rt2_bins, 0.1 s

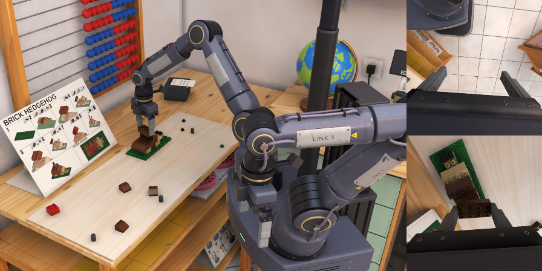R 349 -594 117, -1 1 -100, -48 88 1, 62. L 241 270 338, 0 0 -100, 0 100 0, 110. Base. Camera 564 1016 1021, -23 -83 -50, -97 26 1

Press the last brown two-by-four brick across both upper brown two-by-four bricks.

0 129 124 128 129 128 143 133 128 128 128 128 128 128 0 128 128 128
